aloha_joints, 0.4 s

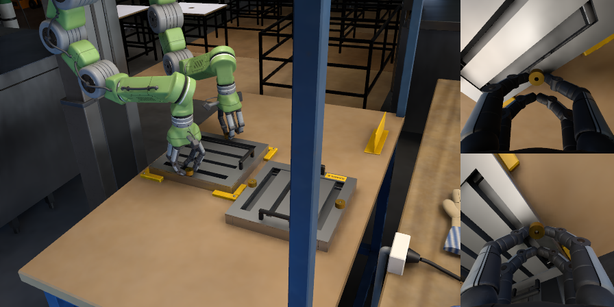R joints 4 -34 65 68 135 130 -108, 395 -209 51, -7 4 -100, -53 -85 0, 19, tips 18 -18 147, 18 17 147, -18 7 142, -18 -7 143. L joints -27 2 8 102 119 143 112, 419 44 52, 5 6 -100, -79 61 0, 19, tips 18 16 146, 18 -19 146, -18 -8 143, -18 6 143. Torso joints 817. Base. Camera 1050 -1099 709, -43 76 -49, 88 46 -5
[-0.476, 0.029, 0.142, 1.774, 2.085, 2.493, 1.954, 0.15, 0.018, 0.016, 0.146, 0.018, -0.019, 0.146, -0.018, -0.008, 0.143, -0.018, 0.006, 0.143, 0.066, -0.590, 1.135, 1.190, 2.360, 2.267, -1.885, 0.15, 0.018, -0.018, 0.147, 0.018, 0.017, 0.147, -0.018, 0.007, 0.142, -0.018, -0.007, 0.143, 0.817, 0.000, 0.000, 0.000]

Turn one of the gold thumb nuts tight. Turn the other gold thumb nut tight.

[-0.477, -0.013, 0.217, 1.735, 2.213, 2.380, 1.056, 0.03, 0.018, 0.007, 0.143, 0.018, -0.005, 0.141, -0.018, -0.005, 0.142, -0.018, 0.003, 0.141, 0.071, -0.495, 0.942, 1.352, 2.393, 2.277, -0.883, 0.03, 0.018, -0.008, 0.143, 0.018, 0.004, 0.142, -0.018, 0.005, 0.141, -0.018, -0.005, 0.142, 0.817, 0.000, 0.000, 0.000]
